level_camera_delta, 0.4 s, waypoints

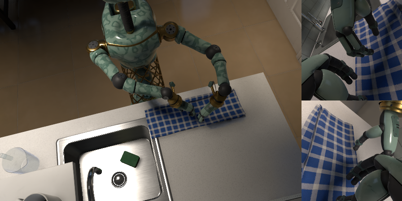R 41 1210 478, -3 100 1, 93 3 -36, 32, tips 13 17 105, 18 61 105, 3 62 105. L 131 1211 453, 2 100 3, 75 -4 67, 32, tips 13 -17 104, 18 -61 105, 4 -62 105. Camera 2182, -10 91 41, 99 11 0

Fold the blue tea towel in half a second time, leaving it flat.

R522519563500478498501t500500500i500501500m500500500 L465517486499550501501t500501500i500499500m500499500
